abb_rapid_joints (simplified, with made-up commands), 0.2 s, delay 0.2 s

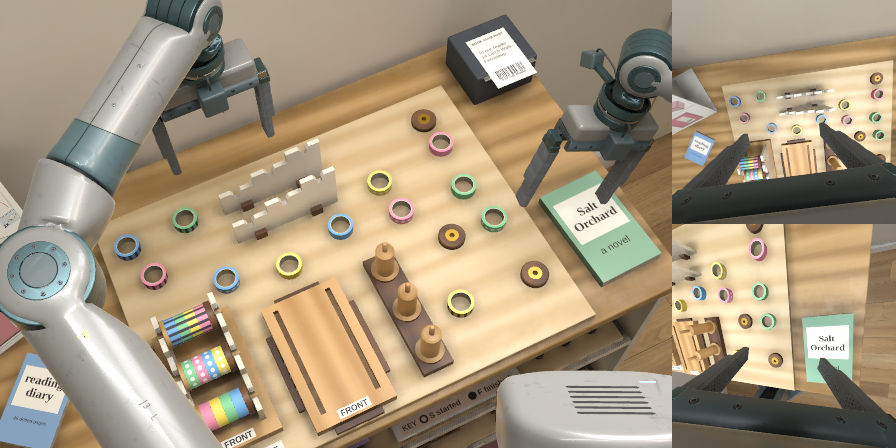R joints 67 70 -63 115 -80 87 -124, 497 -348 129, -5 32 -95, -23 -93 -30, 128. L joints 105 18 -93 69 103 -97 51, 711 100 281, 0 0 -100, 0 -100 0, 128. Torso joints 673. Base. Camera -10 209 1279, 47 -17 -87, -42 -90 -5
T_ROB_R: MoveAbsJ [67.2,69.8,-63.3,114.7,-79.5,87.0,-123.9], v10, fine, tool0;
T_ROB_R: g_MoveTo 128.0;
T_ROB_L: MoveAbsJ [105.3,18.2,-93.3,69.3,103.0,-96.5,51.4], v10, fine, tool0;
T_ROB_L: g_MoveTo 128.0;
Set_torso [672.7];
Set_base [0.0,0.0,0.0];

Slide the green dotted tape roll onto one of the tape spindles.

T_ROB_R: MoveAbsJ [78.3,61.6,-74.2,113.6,-82.4,89.3,-121.8], v300, fine, tool0;
T_ROB_L: MoveAbsJ [105.3,18.3,-93.3,69.4,103.0,-96.5,51.5], v10, fine, tool0;
Set_base [0.0,-0.1,0.0];
